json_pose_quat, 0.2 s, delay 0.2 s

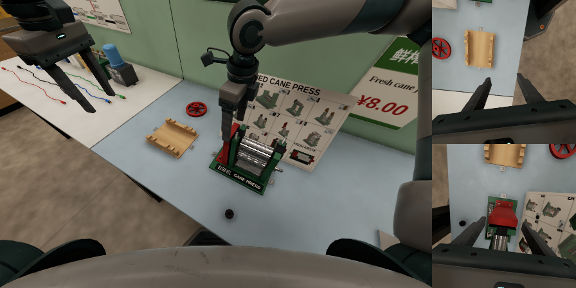R 459 -57 1039, 0 0 -100, 87 -50 0, 97. L 480 332 1130, 0 0 -100, -97 26 0, 69. Base. Head 0 52. Camera 130 1 1379, 61 0 -80, 0 -100 0
{"right": {"position": [0.459, -0.057, 1.039], "rotation": [0.001, -0.866, -0.500, 0.001], "gripper": 0.097}, "left": {"position": [0.480, 0.332, 1.130], "rotation": [0.002, 0.609, -0.793, -0.001], "gripper": 0.069}, "base": [0.000, 0.000, 0.000], "head": [-0.001, 0.916]}

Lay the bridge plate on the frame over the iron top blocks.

{"right": {"position": [0.458, -0.056, 1.096], "rotation": [0.001, -0.866, -0.500, 0.002]}, "left": {"position": [0.479, 0.332, 1.130]}}
